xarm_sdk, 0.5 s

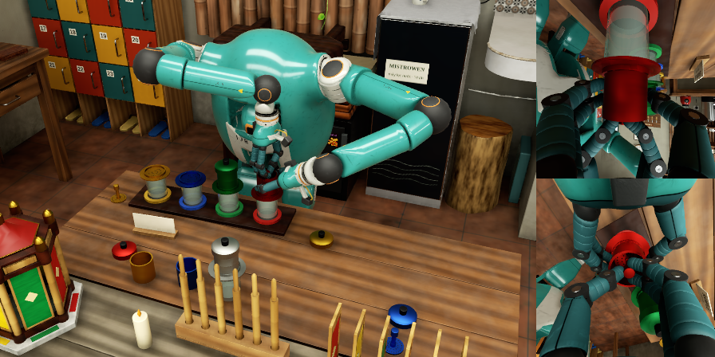R 364 112 921, 1 0 -100, 91 -42 1, 2, tips 0 -9 144, 12 10 146, -12 10 146. L 370 113 886, -35 -77 -54, 90 -43 1, 48, tips 0 33 145, 12 -33 146, -12 -32 147. Base. Camera 1580 525 1723, -80 -27 -54, -31 95 -2
right.set_servo_cartesian([364.4, 112.0, 921.0, 179.4, -0.2, 65.4])
right.set_gripper_position(12)
right.move_thumb(0.0, -8.9, 144.2)
right.move_index(11.5, 10.3, 145.5)
right.move_middle(-11.5, 9.5, 145.7)
left.set_servo_cartesian([370.3, 112.7, 885.8, 178.6, 57.6, 63.6])
left.set_gripper_position(325)
left.move_thumb(0.0, 33.1, 145.1)
left.move_index(11.5, -32.9, 146.1)
left.move_middle(-11.5, -31.8, 146.6)
base.move(0.0, 0.0, 0.0)

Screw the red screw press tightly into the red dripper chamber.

right.set_servo_cartesian([366.0, 114.6, 921.6, 179.7, -0.4, 19.8])
right.set_gripper_position(0)
right.move_thumb(0.0, 16.8, 128.3)
right.move_index(11.5, -9.3, 135.7)
right.move_middle(-11.5, -10.2, 135.6)
left.set_servo_cartesian([370.8, 112.1, 884.7, 178.2, 57.6, 63.4])
left.set_gripper_position(228)
left.move_thumb(0.0, 3.0, 134.5)
left.move_index(11.5, -8.1, 139.4)
left.move_middle(-11.5, -7.2, 139.7)
